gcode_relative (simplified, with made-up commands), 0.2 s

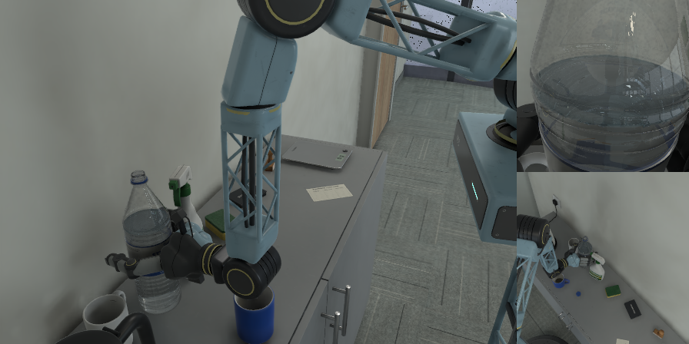R 794 184 152, 96 -24 -14, -24 -97 0, 104, tips 0 -65 176, 30 63 178, 0 63 178, -30 63 178. Camera 352 817 706, 24 -85 -48, -97 -26 -3

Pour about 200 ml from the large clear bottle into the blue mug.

G91 G1 X3.2 Y-0.3 Z-1.1 A0.0 B0.0 C0.0 S104.5
